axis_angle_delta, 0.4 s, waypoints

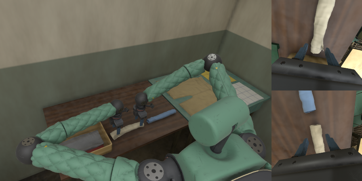R 623 67 61, 0 0 -100, -99 -15 0, 59. L 596 243 62, 0 0 -100, -99 -15 0, 59. Camera -224 486 1073, 72 -32 -62, -35 -93 7

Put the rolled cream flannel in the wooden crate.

right position: 0.0 0.1 -1.9; rotation: 0.52 -0.80 -0.30 0.3; gripper: 6.2
left position: 0.0 -0.1 -2.0; rotation: 0.15 0.19 -0.97 0.5; gripper: 6.2
